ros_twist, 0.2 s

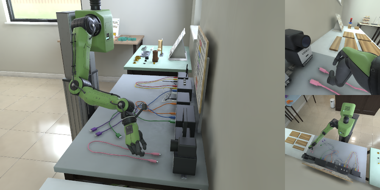R 554 -498 42, 46 8 -88, 21 -98 2, 11, tips 18 29 107, 18 65 108, 7 44 74, -10 40 66. Base. Camera 835 -1228 663, -34 85 -41, 93 37 0

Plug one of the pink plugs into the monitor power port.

twist: {linear: {x: 0.046, y: -0.003, z: -0.052}, angular: {x: 0.01, y: 0.43, z: 0.06}}
gripper: {position: 0.010}
thumb: {thumb_x: 0.000, thumb_y: 0.000, thumb_z: 0.000}
index: {index_x: 0.000, index_y: 0.000, index_z: 0.000}
middle: {middle_x: 0.000, middle_y: 0.000, middle_z: 0.000}
ring: {ring_x: 0.000, ring_y: 0.000, ring_z: 0.000}
cmd_vel: {linear: {x: 0.000, y: 0.000}, angular: {z: 0.00}}
